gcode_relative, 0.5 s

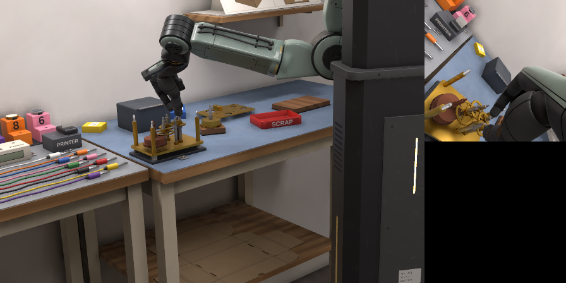R 329 403 123, 26 -26 -93, 91 39 14, 7, tips 20 38 149, 21 74 150, 8 53 90, -13 49 80. Base. Camera -1268 537 510, 95 -14 -29, -15 -99 -4

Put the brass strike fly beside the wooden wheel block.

G91 G1 X0.0 Y0.1 Z-5.8 A0.0 B0.0 C0.0 S6.7
